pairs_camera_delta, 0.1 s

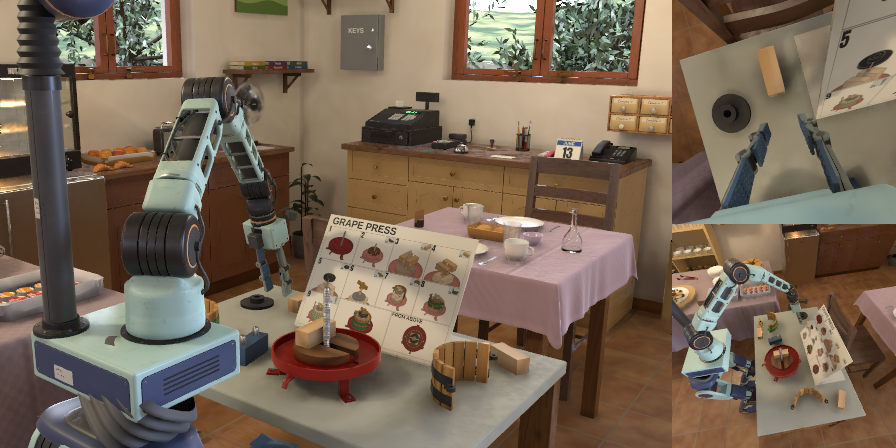R -151 156 1853, 14 90 41, 79 14 -59, 50. Base. Camera 674, 1 -97 -23

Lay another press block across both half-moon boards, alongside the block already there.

position x=+0 y=+0 z=+1 rotation rx=+0.0 ry=-0.1 rz=+0.0 | base forward=+0 left=+0 turn_left=+0.0
